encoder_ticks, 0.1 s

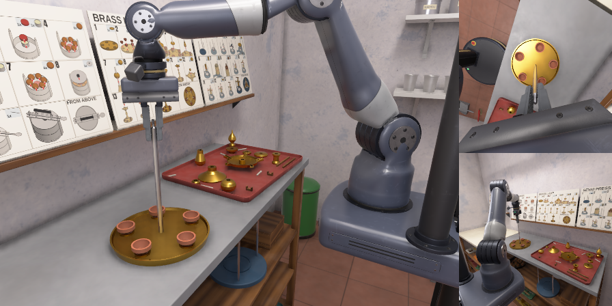R joints -40 41 54 0 86 86, 483 350 252, 1 0 -100, 72 69 0, 12. Torso joints 479. Base. Camera 1 829 427, 49 -81 -31, -85 -52 0
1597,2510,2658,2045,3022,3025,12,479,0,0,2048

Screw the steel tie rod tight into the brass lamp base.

1598,2507,2663,2047,3014,3366,0,479,0,0,2048
